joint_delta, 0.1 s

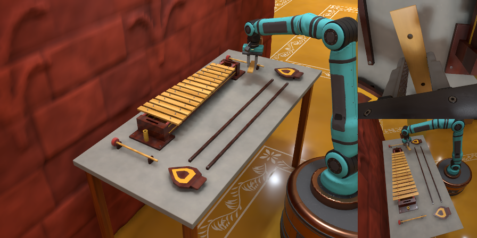R joints 54 11 97 0 72 49, 469 -562 860, 0 0 -100, 98 -22 0, 29. Base. Camera 643 1367 1800, 11 -82 -56, -99 -10 -5

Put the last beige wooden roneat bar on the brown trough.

R487511466501518393471 B500500500
